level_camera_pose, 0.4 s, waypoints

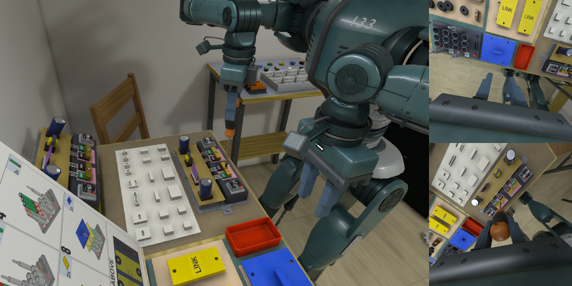R 62 314 601, 1 100 0, 26 0 97, 32. L 179 319 328, 0 100 0, -35 0 94, 34. Base. Camera 534, 4 56 83, 100 -6 0
R515579400501600500526500597032 L545580332500600500465500594034 B500500500

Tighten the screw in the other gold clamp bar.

R515579400500600499589500546020
